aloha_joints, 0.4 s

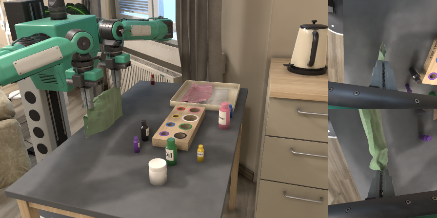R joints 89 82 -72 132 -80 102 -37, 391 -379 975, 1 -1 -100, 100 -3 1, 3. L joints 94 -6 -80 98 95 -98 13, 394 -172 974, 0 0 -100, 100 -3 0, 2. Torso joints 538. Base. Camera 916 -1163 1355, -29 87 -41, 95 30 -4
[1.636, -0.101, -1.404, 1.715, 1.659, -1.717, 0.227, 0.02, 1.552, 1.430, -1.264, 2.302, -1.389, 1.787, -0.648, 0.03, 0.538, 0.000, 0.000, 0.000]

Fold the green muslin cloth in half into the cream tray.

[1.633, -0.044, -1.394, 1.772, 1.664, -1.726, 0.228, 0.02, 1.553, 1.367, -1.256, 2.319, -1.386, 1.789, -0.569, 0.05, 0.539, 0.000, 0.000, 0.000]
